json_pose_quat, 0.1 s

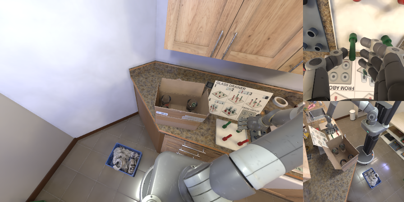R 566 -414 1012, 24 -1 -97, 4 100 0, 29, tips 0 -26 175, 30 24 177, 0 26 178, -30 25 178. Base. Camera 11 177 1848, 57 17 -81, 29 -96 0
{"arm": {"position": [0.566, -0.414, 1.012], "rotation": [0.120, 0.021, 0.993, -0.003], "gripper": 0.029, "thumb": [0.000, -0.026, 0.175], "index": [0.030, 0.024, 0.177], "middle": [0.000, 0.026, 0.178], "ring": [-0.030, 0.025, 0.178]}, "base": [0.000, 0.000, 0.000]}

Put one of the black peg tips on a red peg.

{"arm": {"gripper": 0.034, "thumb": [0.000, -0.030, 0.175], "index": [0.030, 0.027, 0.178], "middle": [0.000, 0.028, 0.178], "ring": [-0.030, 0.028, 0.178]}}
